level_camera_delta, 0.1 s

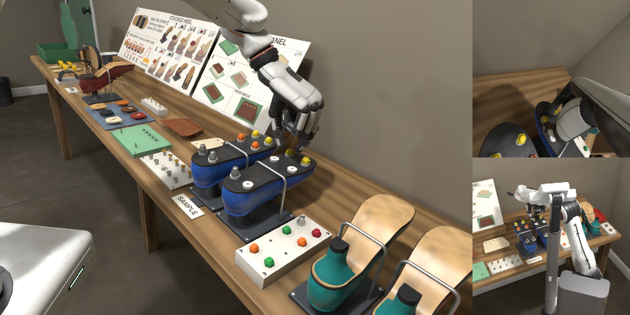R 149 314 664, 0 100 -1, 93 0 -37, 7, tips 18 46 176, 22 87 178, 9 62 97, -14 59 86, -31 57 78. Base. Camera 458, 3 48 88, 100 -6 0

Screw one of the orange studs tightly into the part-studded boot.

R498488496500497500501t502499500i500500500m500502505r500498507l501499505 B500500500
